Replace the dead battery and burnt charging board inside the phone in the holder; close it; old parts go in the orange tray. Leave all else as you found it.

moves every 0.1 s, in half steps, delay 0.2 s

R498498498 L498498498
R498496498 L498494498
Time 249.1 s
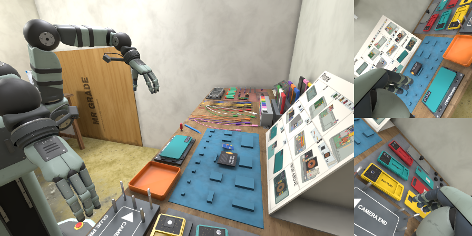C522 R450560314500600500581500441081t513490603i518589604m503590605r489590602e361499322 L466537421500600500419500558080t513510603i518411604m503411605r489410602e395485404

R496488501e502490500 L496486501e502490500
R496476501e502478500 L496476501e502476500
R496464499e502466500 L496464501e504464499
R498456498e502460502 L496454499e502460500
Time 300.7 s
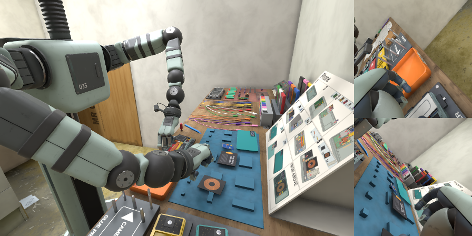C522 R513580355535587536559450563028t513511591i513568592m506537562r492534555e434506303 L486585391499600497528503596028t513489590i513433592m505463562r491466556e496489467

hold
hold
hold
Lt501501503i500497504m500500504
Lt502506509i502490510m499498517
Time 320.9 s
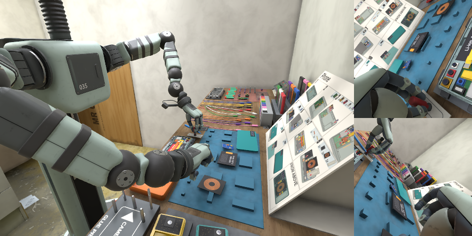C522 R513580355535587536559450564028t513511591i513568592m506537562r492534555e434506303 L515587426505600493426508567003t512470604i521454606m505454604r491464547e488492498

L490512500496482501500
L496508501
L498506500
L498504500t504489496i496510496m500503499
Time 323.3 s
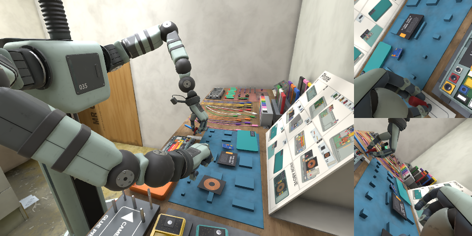C522 R513580355535587536559450564028t513511591i513568592m506537562r492534555e434506303 L516586425477597512421474556004t513471604i521454605m505454605r491464547e492484480

hold
Lt502488496
R494498510498498502500 L497490503
R486500522495494503500 L497476503
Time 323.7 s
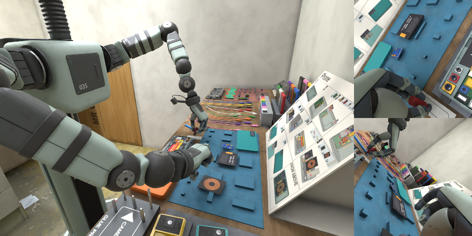C522 R513580355535587536559450563028t513511591i513568592m506537562r492534555e434506303 L516587425477596512421474556004t513471604i521454605m505454605r491464547e492484480

R475504543489490507500 L497470507500504498500
R463508564484484510500 L494474510497510497500
R457508580478480513500 L493482514495518495500
R452508587477478516500 L495488513492528494500
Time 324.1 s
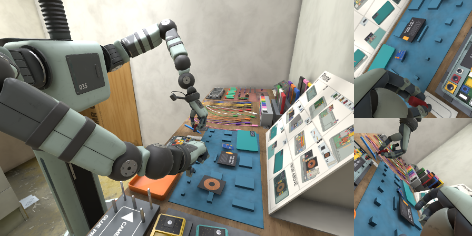C522 R508581363528590532556457571028t513511591i513568592m506537562r492534555e437501305 L516582426478597513423475559004t513471604i521454605m505454605r491464547e490480483

R451510589477480516500 L495494515492534494500
R451512589477480516500 L493494516490536494500
R452510585477478516500 L491494516490534492500
R453508581478480513500e542476566 L492496518490534492500
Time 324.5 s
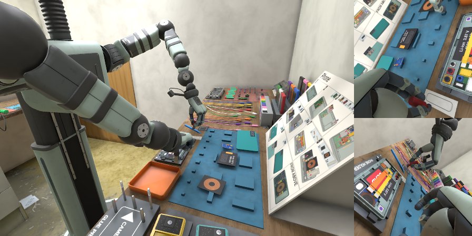C522 R498584381513597519548477584028t513511591i513568592m506537562r492534555e446493316 L515580429485598511438482576004t513471604i521454605m505454605r491464547e487481492

R461512564484484510500 L492496518492536492500
R478516538491490506500 L491496516492536492500
R489514515497496503500 L491496516492534494500
L491498516492534494500
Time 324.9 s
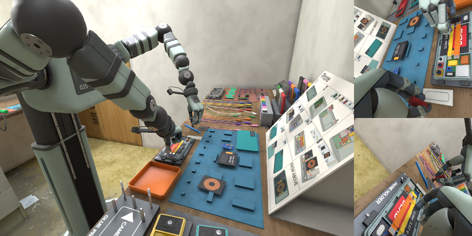C522 R490587395504600508539491592028t513511591i513568592m506537562r492534555e454490327 L514580432493600507459491591004t513471604i521454605m505454605r491464547e484483500

L491498516490534492500
R498498500500500500500 L492496518490534492500e489516525
L493496514495526495500e493512516
R498500500 L495498507497514497500e499506504
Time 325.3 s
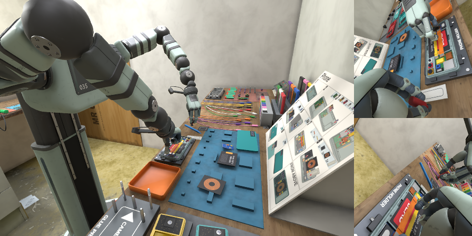C522 R490588395504600508539491592028t513511591i513568592m506537562r492534555e454490328 L513579436499600501482499598004t513471604i521454605m505454605r491464547e481486506

Lt502488496m500504498
hold
hold
R498498498
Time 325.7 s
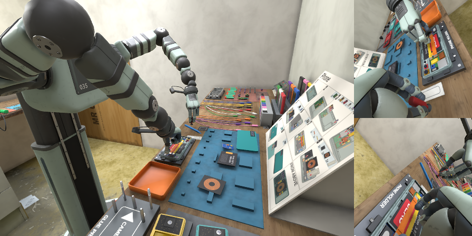C522 R490588395503600508539491592028t513511591i513568592m506537562r492534555e454490328 L512579437501600499488501599004t513471604i521454605m505454605r491464547e481486507

L498498498
R497498497 L497498497
hold
L495498497
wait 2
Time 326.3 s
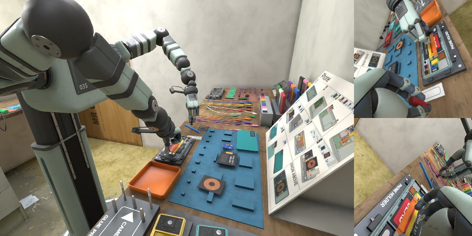C522 R490588395503600508539491592028t513511591i513568592m506537562r492534555e454490328 L512579436500600500488501599004t512471604i521454605m505454605r491464547e481486507

R500504498
R500510498
R498514498
R498512498
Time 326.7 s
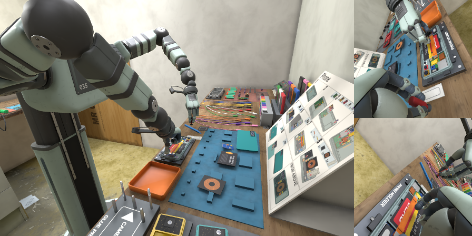C522 R490589395503600508539491592028t513511591i513568592m506537562r492534555e454491328 L512579436500600500488501599004t512471604i521454605m505454605r491464547e481486507

R498508498
R498506498
R498504500
R498502502t499500500
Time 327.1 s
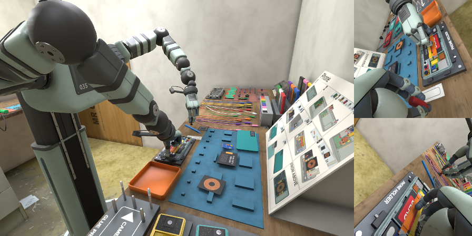C522 R490591395503600508539491592028t513511591i513568592m506537562r492534555e455493328 L512579436500600500488501599004t512471604i521454605m505454605r491464547e481486507

R499502504
R501500504
R501498504
R498494502t499501499
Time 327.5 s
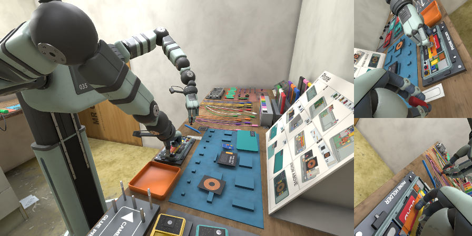C522 R490591395503600508539492592029t513510591i513568592m506537562r492534555e455493329 L512579436501600500488501599004t512471604i521454605m505454605r491464547e481486507

R498492502502500500500
R498488502506500499500
R498484502513500495500
R498480502521500491500i500498500
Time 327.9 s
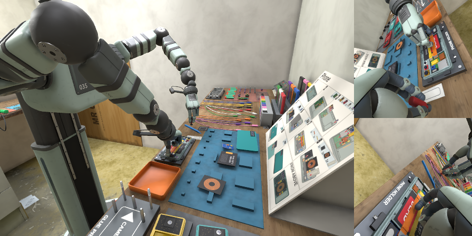C522 R490590395503600508539491592029t513510591i513568592m506537562r492534555e455492328 L512579436500600500488500599004t512471604i521454605m505454605r491464547e481486507

R498480502524500488500t500503499i500497499
R500482502526500488500t501505500i501495499m500500498r500500498
R500484502526500490500m500500497
R498486502526500490500i500498500r500500497
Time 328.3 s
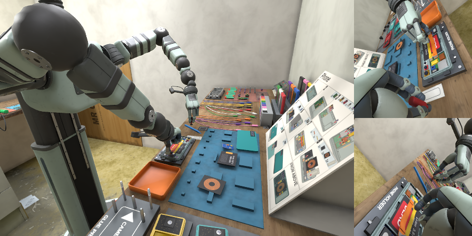C522 R491587396510597522538476589027t512511590i513565591m506537562r492534555e451496321 L512579436501600500488500599004t512471604i521454605m505454605r491464547e481486507

R499488504528500487500m500500497
R499490504528500487500r500501498
R499492506528498489500t500506500i500497500
R501496506526500490500t501505500
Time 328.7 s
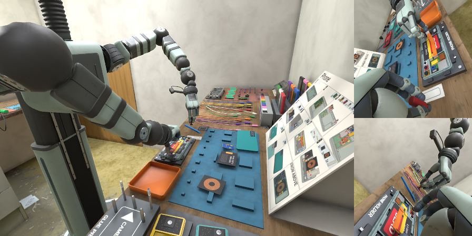C522 R491583396517590540535457583024t513513590i514563591m506537558r492534552e447503315 L512579436501600500488500599004t512471604i521454605m505454605r491464547e481486507

R501506504517500492500t501505500i500496499
R500514500t501504500i501496499m500500499r500500499
R498518498t501503500i501495499m500500498
R498522498t501502501i501495499r500501498
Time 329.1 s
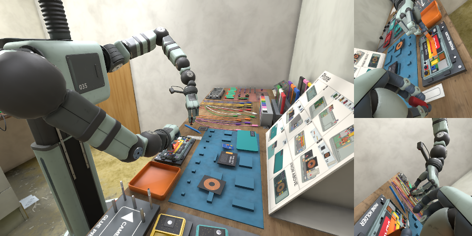C522 R492582397522582553532443576013t513522588i514559590m506537557r492535551e446510313 L512579436501600500488500599004t512471604i521454605m505454605r491464547e481486507

R498520498t501503500i501495499m500500498
R497514495t500504500i500496500m500501498r500501498
R494510493t500498502i499501503m500500507r500498506
R496508493t500501502i500498503r500498507
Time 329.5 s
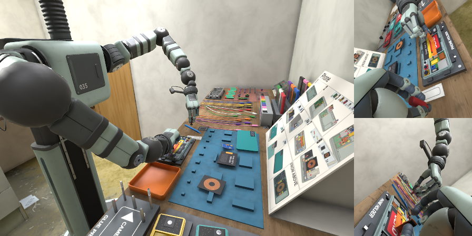C522 R492587397522582553532443576006t515526589i515553589m506537555r492536549e446513313 L512579436500600500488500599004t512471604i521454605m505454605r491464547e481486507

R497506495t500502501i500497501e495512497
Ri500495500
Rt500503500i501495500
Rt500503500i501495500
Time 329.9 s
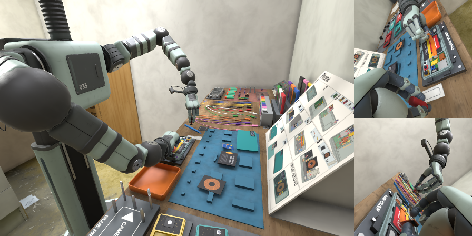C522 R491588396522582553532443576003t515528590i515550592m506537562r492534555e445515313 L512579436501600500488501599004t512471604i521454605m505454605r491464547e481486507

R498498500i501495499
R498494502498500500500t500503500i500496499
R499490504496500501500t500504500i500497500
R499490506496500501500t500501499i500499499
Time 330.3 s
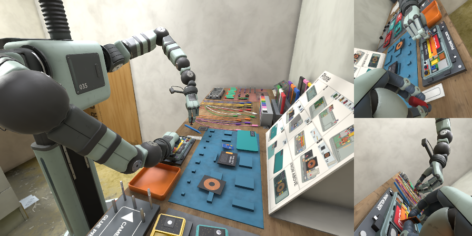C522 R491588396522582552532443576000t515530590i516544591m506537562r492534556e445514313 L512579436500600500488500599004t512471604i521454605m505454605r491464547e481486507

R501490504497500503500t501505497i501495497m500500498r500500498
R501490504t502510494i502492494m500500497
R499490506496500501500t502512493i502491494r500500497
R499492506t502513493i502491494m500500497
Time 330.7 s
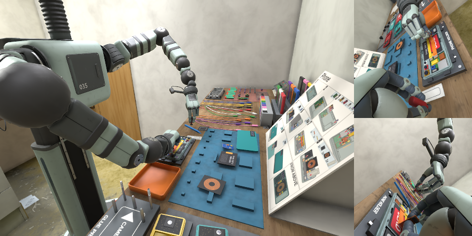C522 R492587397521584550533446577000t515530591i516542591m506537561r492534554e446511313 L512579436500600500488500599004t512471604i521454605m505454605r491464547e481486507

R501492504496500501500t501509496i501494497r500500498
R501492504496500501500t501506497i501496498m500500497r500500498
R499492504496500501500r500500498
R499492504496500501500m500500497r500500498
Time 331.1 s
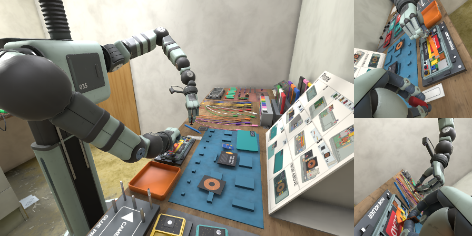C522 R492585398520585548533448579000t515531591i517543591m506537558r492534552e447509314 L512579436501600500488501599004t512471604i521454605m505454605r491464547e481486507

R501488506495500503500r500500498
R502486508493500504500
R502486510490500502500m500500498r500501498
R502486510490500502500
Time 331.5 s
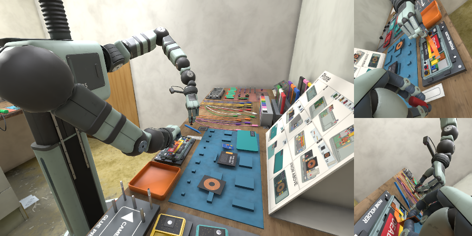C522 R493583399518588545534452581000t515532590i517543591m506537555r492534549e448505316 L512579436501600500488500599004t512471604i521454605m505454605r491464547e481486507

hold
hold
Rm500501499r499501499
hold
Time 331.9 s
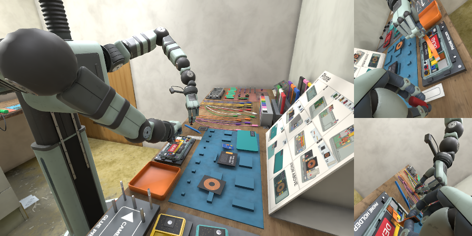C522 R493581400517590540535456583000t515532590i517543591m506537553r492535548e449502318 L512579436500600499488501599004t512471604i521454605m505454605r491464547e481486507

R498496500
R498486500502500500500t501504498i500497499m500500501
R498476498506500499500t501503498i500498499m500499502r500500501
R497466495511500495500r501500502
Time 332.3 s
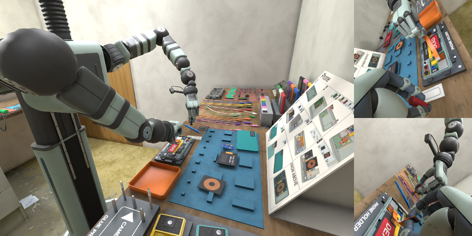C522 R493581401517590540535456583000t515532590i517543591m506538552r491536547e449501317 L512579436500600500488501599004t512471604i521454605m505454605r491464547e481486507

R496458491513500495500m500499502
R498452484515500493500t500502499m500500502r500499502
R507454478517500492500m500500502r500499502
R529470467511500495500
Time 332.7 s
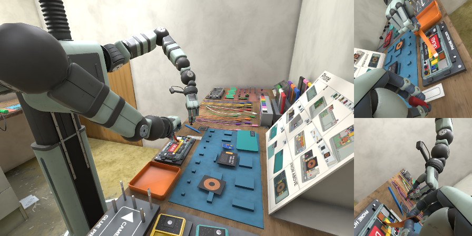C522 R493573400520586547534449579000t515531590i517543591m506537555r492536549e446500313 L512579436500600500488501599004t512471604i521454605m505454605r491464547e481486507

R554488457m500500501 Lt503488496m500505497
R569498453
R572502455
R573502452
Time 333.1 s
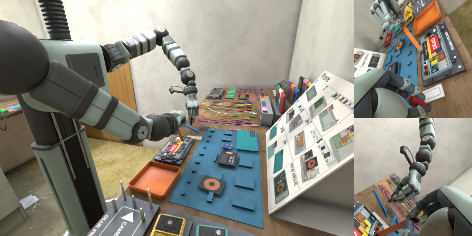C522 R501568392522582552532443576000t515531590i517543591m506537556r492535550e445501312 L512579436501600500488501599004t513471604i521454605m505454605r491464547e481486507

R569504453
R553516463
R533528474
R512544481t501503498i500498499
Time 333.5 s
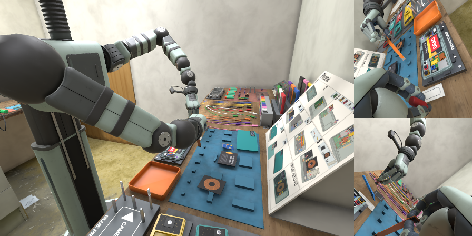C522 R517569383522582552532443576000t515531590i517543591m506537557r492535550e448507315 L512579436501600500488501599004t513471604i521454605m506454605r491464547e481486507

R498554484t501503499
R489556480
R486548473502500500500
R485540469
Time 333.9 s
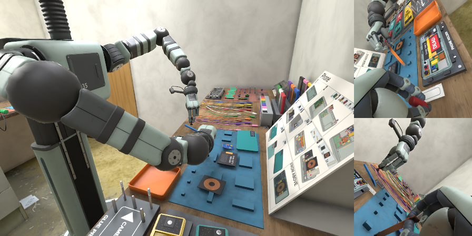C522 R520579379522582552532443576000t515531590i516543591m506537557r492535550e449516317 L512579436501600500488501599004t513471604i521454605m506454605r491464547e481486507

R486532473503500497500
R486526476505500497500
R489520480t501502499i500499500
R493512489t500501500
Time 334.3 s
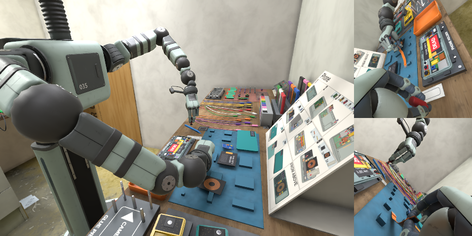C522 R517588373523581554531441575000t515531590i516543591m506537557r492535550e446523316 L512579436501600500488501599004t513471604i521454605m506454605r491464547e481486507

Rt500499500i500501500
R496498501
Rt500499500i500501500
Rt500499500i500501500
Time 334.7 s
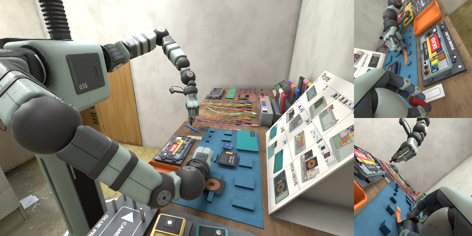C522 R516590371523580555531440574000t515530591i516544592m506537557r492535550e446525316 L512579436501600500488501599004t513471604i521454605m506454605r491464547e481486507

Ri500501500
R498500498498500500500t500497500i500503500
R498500498493500504500t500499500i500501500
R496502501485500506500t500496500i499506500m500500501r500500501e506476499
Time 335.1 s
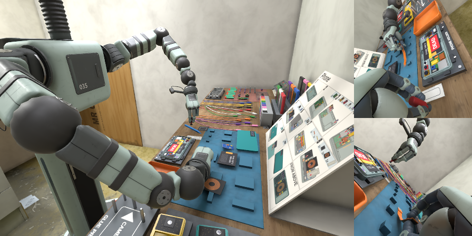C522 R516590371523580555531440574000t515529591i516545592m506537557r492535550e446525316 L512579436501600500488500599004t513471604i521454605m506454605r491464547e481486507

R496504501481500508500t500499500i499503500m500500503r500499503
R496506501476500510500t500496500i499506500m500500504r500499504
R498506500470500513500t500498500i499503500m500500504 Lm500504498
R498506498468500513500t499495500i499505500r500500502
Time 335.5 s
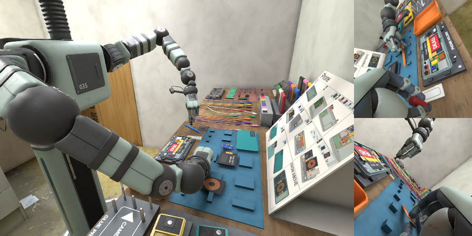C522 R516591370519587546534450580004t515526591i515549592m506537559r492534552e448518316 L512579436501600500488500599004t513471604i521454605m506454605r491464547e481486507

R495506497470500513500t500498500i500502500
R495504495470500511500t499495500i499505500r500500501
R494502493470500511500t500498500i500503500
R494500493474500510500t499495500i499505500
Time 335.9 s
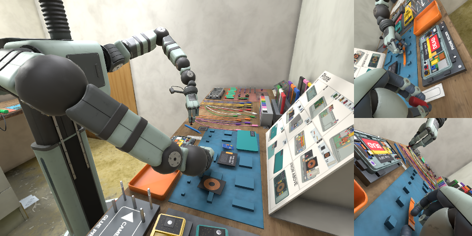C522 R515593369510596525537473589011t514522591i515554592m506537562r492534555e452507321 L512579436500600500488501599004t513471604i521454605m506454605r491464547e481486507

R494496493481500508500t500498500i500502500
R497482497489500505500t499495500i499505500
R498468500t499493500i499507500
R498464502t498492500i499508500
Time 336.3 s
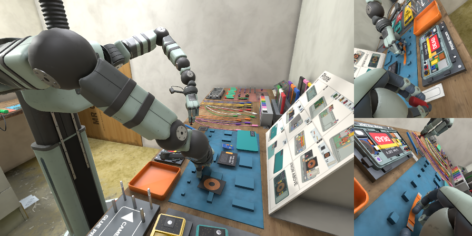C522 R514593368503600509539491592017t514518591i514559592m506537562r492534555e455499325 L512579436500600500488501599004t513471604i521454605m506454605r491464547e481486507

R498466502t500495500
R498478502t501499500
Rt501500500
hold
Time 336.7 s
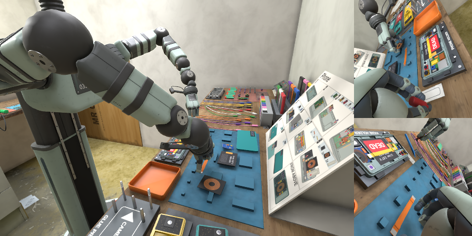C522 R515586368503600507539492592029t513511591i513567592m506537562r492534555e454494325 L512579436501600500488501599004t513471604i521454605m506454605r491464547e481486507

hold
R488500511
R475498524
R460498542
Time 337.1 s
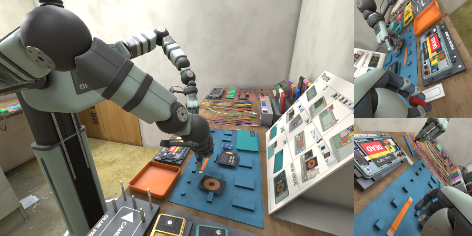C522 R514586369503600508539492592029t513511591i513567592m506537562r492534555e454494325 L512579436500600500488500599004t513471604i521454605m506454605r491464547e481486507

R449498557
R441498567
R440496569e503486512
R441496567e502492510
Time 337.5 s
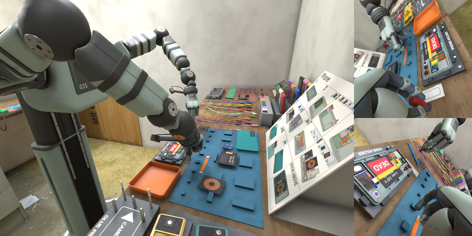C522 R504586380503600508539492592029t513511591i513567592m506537562r492534555e454489327 L512579436500600500488501599004t513471604i521454605m506454605r491464547e481486507

R448498559502500500500e505496513
R464506539
R482512519
R493510506
